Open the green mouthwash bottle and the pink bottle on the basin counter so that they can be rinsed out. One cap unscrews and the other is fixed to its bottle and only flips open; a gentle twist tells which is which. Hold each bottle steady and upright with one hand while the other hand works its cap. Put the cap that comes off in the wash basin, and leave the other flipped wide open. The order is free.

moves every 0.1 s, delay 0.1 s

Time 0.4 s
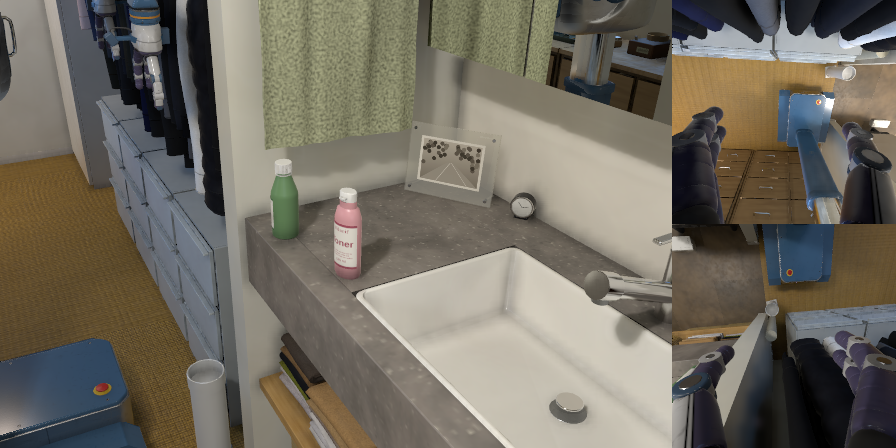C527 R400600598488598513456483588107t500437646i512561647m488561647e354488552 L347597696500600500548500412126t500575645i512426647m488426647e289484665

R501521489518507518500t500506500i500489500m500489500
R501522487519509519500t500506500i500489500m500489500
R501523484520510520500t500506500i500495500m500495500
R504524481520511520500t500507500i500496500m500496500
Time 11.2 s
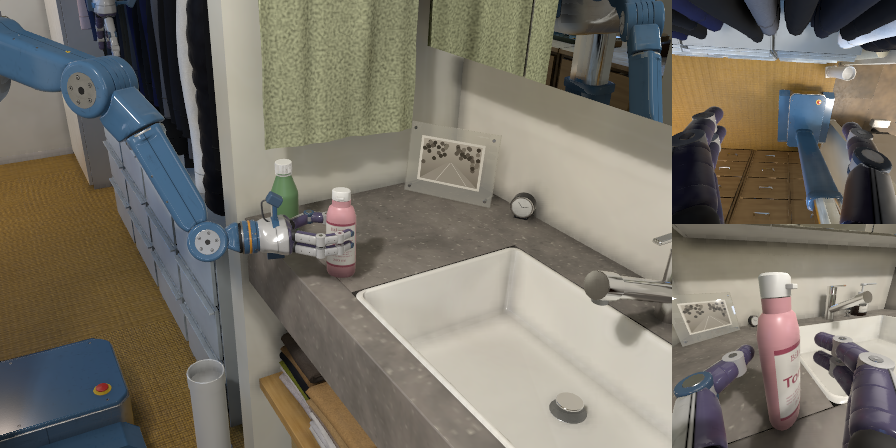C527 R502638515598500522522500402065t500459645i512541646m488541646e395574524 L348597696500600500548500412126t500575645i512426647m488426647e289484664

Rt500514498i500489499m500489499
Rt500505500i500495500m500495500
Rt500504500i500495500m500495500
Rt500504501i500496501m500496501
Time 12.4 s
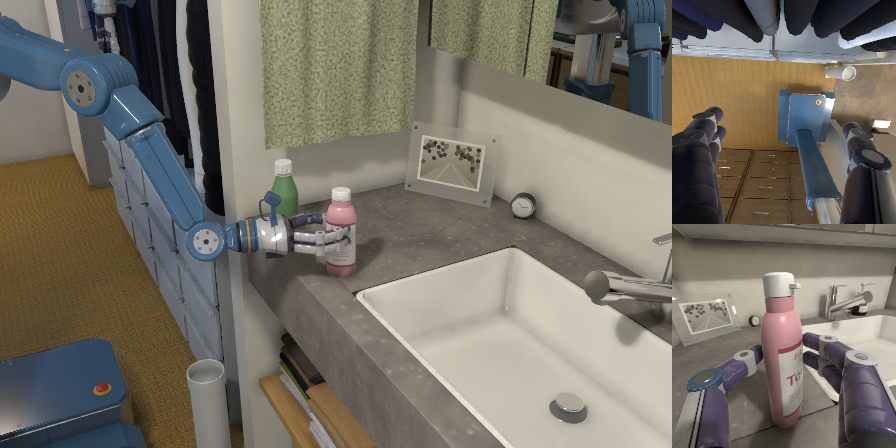C527 R501638515598500521521500402037t500473645i512526646m488526646e395574523 L348597696500600500548500412126t500575645i512426647m488426647e289484664

Rm500477492
Ri500476492m500476492
Rt500529488
hold
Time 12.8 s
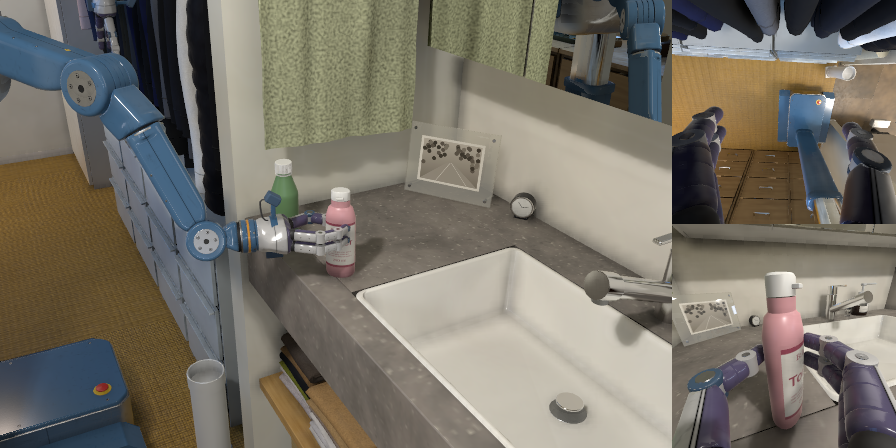C527 R501638516598500521521500402035t500474644i512526646m488526646e395574524 L348597696500600500548500412126t500575645i512426647m488426647e289484664

hold
hold
hold
hold
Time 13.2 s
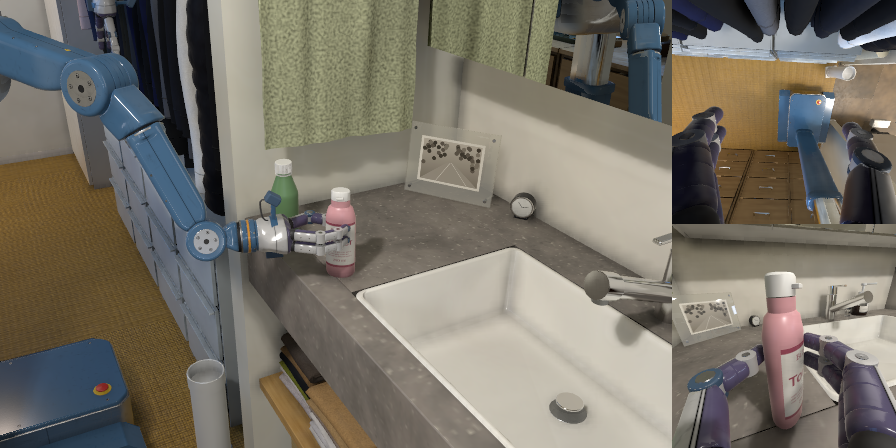C527 R501638516598500521521500402035t500474644i512526646m488526646e395574524 L348597696500600500548500412126t500575645i512426647m488426647e289484664

hold
hold
hold
hold
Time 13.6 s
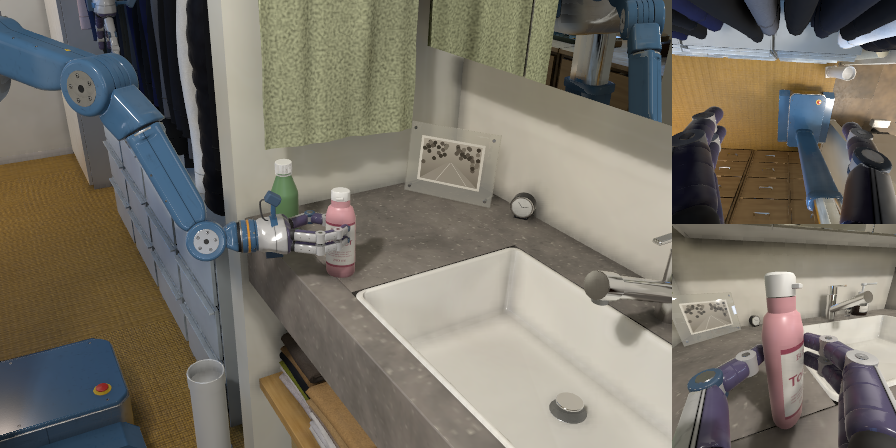C527 R501638516598500521521500402035t500474644i512526646m488526646e395574523 L348597696500600500548500412126t500575645i512426647m488426647e289484664

hold
hold
R497486498 Lt500488500i500512500m500512500
R496475498
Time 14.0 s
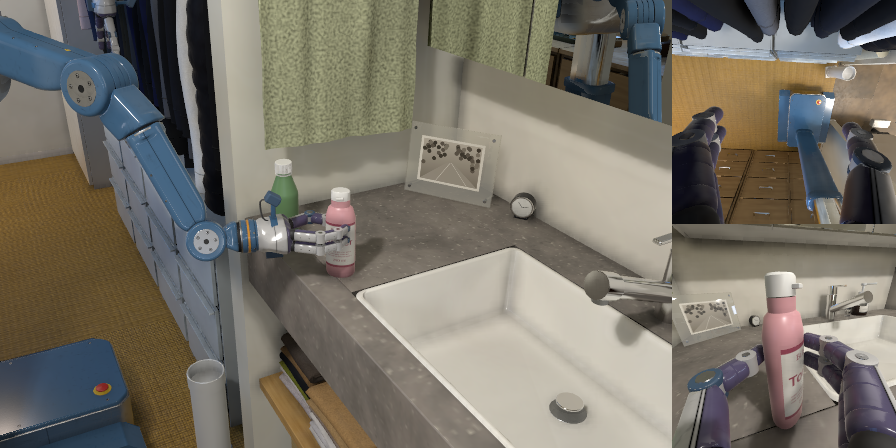C527 R501636516598500521521500402035t500474644i512526646m488526646e395572523 L348597696500600500548500412126t500572646i512429647m488429647e289484664

R491470500500495499500 Lt500489500i500511500m500511500
R484472504499489500500 Lt500493499i500510499m500510499
R475479508499484500500 Lt500494500i500511500m500511500
R468487511500480500500 Lt500494500i500511500m500511500
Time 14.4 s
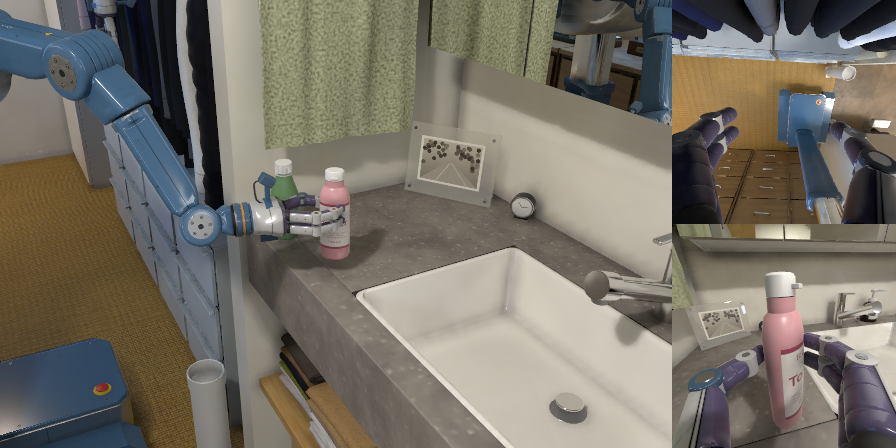C527 R496627518594500534534500406035t500474644i512526646m488526646e391562513 L348597696500600500548500412097t500559646i512445647m488445647e289484664

R461494514500478500500 Lt500494500i500512499m500512499
R456497517500476500500 Lt500493500i500512495m500512495
R450499518500474500500 Lt500492500i500512490m500512490
R444501519499473500500 Lt500491500i500513486m500513486
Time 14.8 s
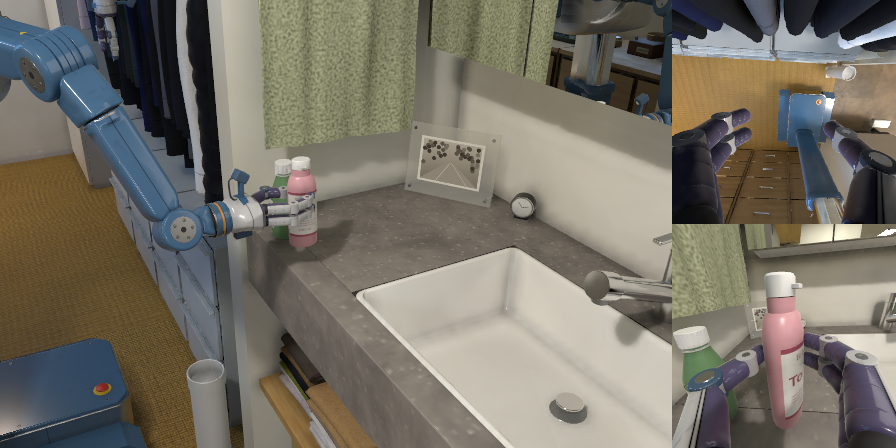C527 R478627527577500563563500423035t500474644i512526646m488526646e385561504 L348597696500600500548500412073t500551646i512461642m488461642e289484664

R440504521500473500500 Lt500491496i500504493m500504493
R439505523500473500500 Lt500491492i500503493m500503493
R441507527500473500500 Lt500491489i500502497m500502497
R443508532500474500500 Lt500490488i500500499m500500499
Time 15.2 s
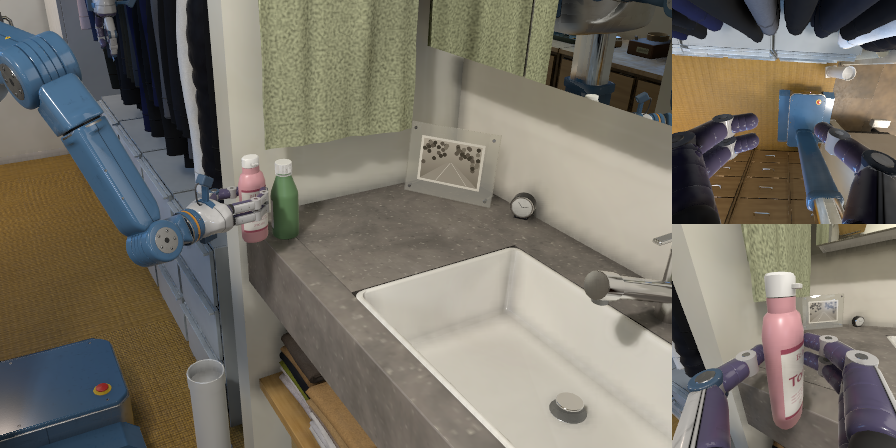C527 R454631537548499588588500452035t500474644i512526646m488526646e381563500 L348597696500600500548500412053t500539638i512468631m488468631e289484664

R447509537499475500500 Lt500490497i500504499m500504499
R450509540499477500500 Lt500503502i500501499m500501499
R452510544500478501500 Lt500501499
R455511548500480501500 Lt500498497i500502499m500502499
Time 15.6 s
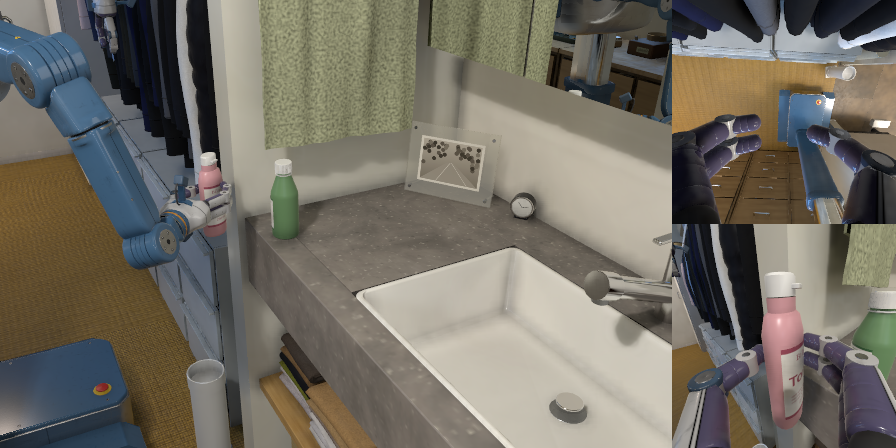C527 R430637557513499599599500487035t500474644i512526646m488526646e386563505 L348597696500600500548500412047t500534634i512470630m488470630e289484664

R459510550499482500500 Lt500491496i500507498m500507498
R461509552499483500500 Lt500499497i500499500m500499500
R464507554499484500500 Li500497501m500497501
R466505557499485500500
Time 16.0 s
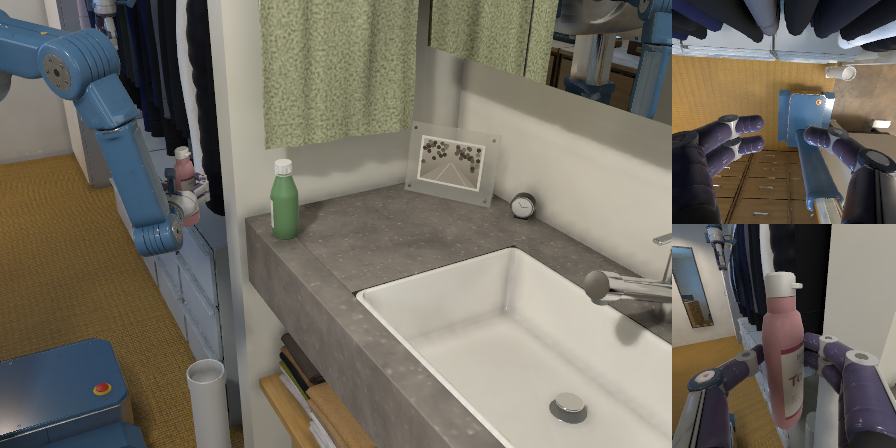C527 R416641577493499600600499507035t500474644i512526646m488526646e394563518 L348597696500600500548500412043t500531630i512471630m488471630e289484664

R469503559499487501500
R472501560500488501500 L499500499499499500500
R474500561500489500500 L503505495496493502500
R476498562499489500500 L509511490492485503500
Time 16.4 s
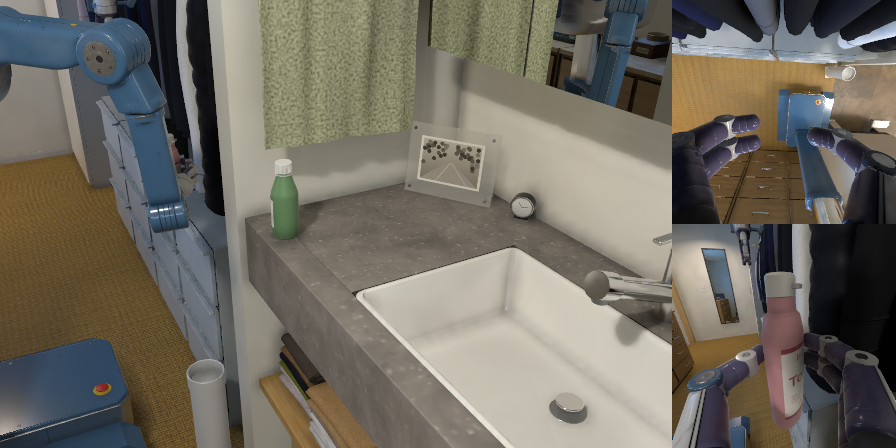C527 R404642602475499597597500525035t500474644i512526646m488526646e401562540 L348598695499600497551498414046t500532630i512469631m488469631e291485665

R478496562499491500500 L517518483487475505500
R478495563499492500500 L523523476484465506500
R477494564500493500500 L525521471485456504500
R476492564500494501500 L526514468489451502500
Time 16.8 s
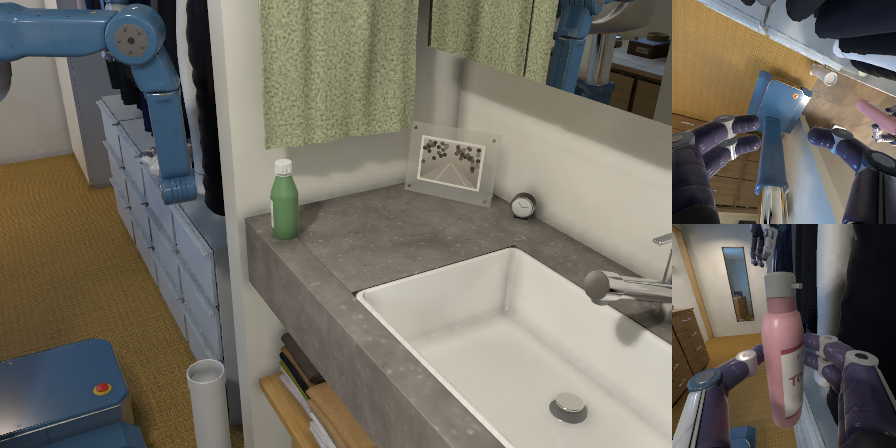C527 R395640628463500593593500537035t500474644i512526646m488526646e401559566 L358607686498597477585490449046t500532630i512469631m488469631e304491668

R474490563500494500500 L527506468491453504500
R474489559500495500500 L526502472491461507500
R472488560500496500500 L525501478491472508500
R470487560500497500500 L521501485492482507500
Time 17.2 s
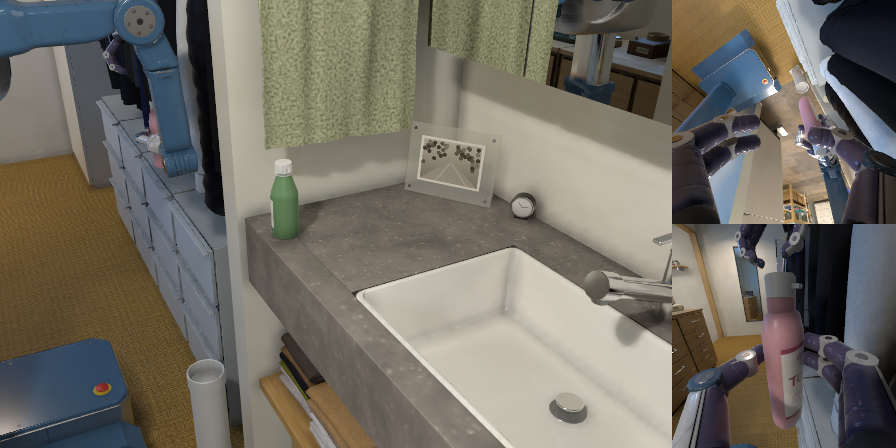C527 R383636657455501589589500545035t500474644i512526646m488526646e392555592 L372609675504594466600498507046t500532630i512469631m488469631e314496662

R469486557500497501500 L511500492494491504500
R470486549501497501500
R479491529
R490495509 L497498496500500499500
